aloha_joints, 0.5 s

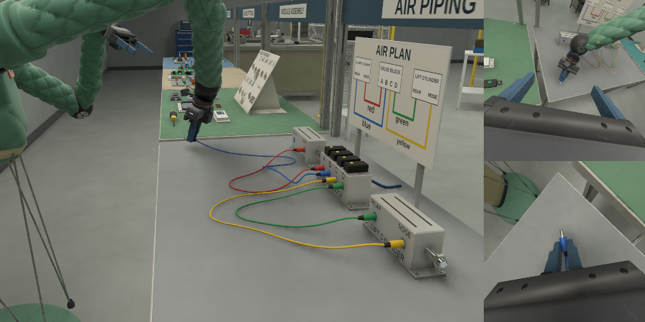R joints -64 146 42 111 -54 45 -77, 676 -120 39, -19 29 -94, 83 57 0, 12. L joints 47 35 -27 144 -119 87 34, 578 62 319, 53 -66 -53, -72 -69 13, 110. Torso joints 656. Camera 102 -1423 434, 48 81 -32, 86 -51 0
[0.812, 0.608, -0.471, 2.510, -2.082, 1.513, 0.602, 1.00, -1.110, 2.545, 0.728, 1.943, -0.944, 0.786, -1.341, 0.11, 0.656]

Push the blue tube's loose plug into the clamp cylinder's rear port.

[0.813, 0.607, -0.472, 2.508, -2.081, 1.513, 0.601, 1.00, -0.938, 2.564, 0.611, 1.982, -1.163, 0.701, -0.737, 0.00, 0.655]
